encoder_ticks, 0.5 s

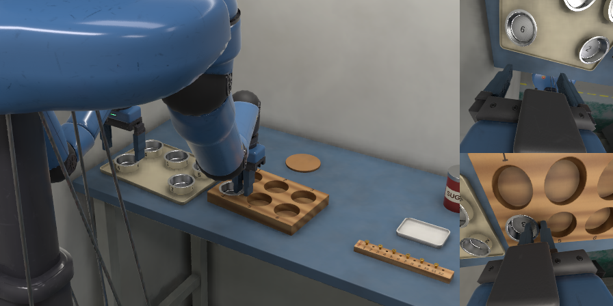R joints -23 37 53 0 -89 23, 598 7 42, 0 0 -100, 0 -100 0, 19. L joints 12 16 98 0 -113 -12, 509 307 105, 0 0 -100, 0 -100 0, 94. Torso joints 711. Camera -783 -821 1027, 74 47 -48, 53 -85 0
1783,2465,2646,2047,1033,2313,19,2185,2224,3162,2048,757,1912,94,711

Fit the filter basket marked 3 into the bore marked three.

1783,2466,2644,2048,1034,2313,2,2185,2225,3162,2048,757,1912,94,711
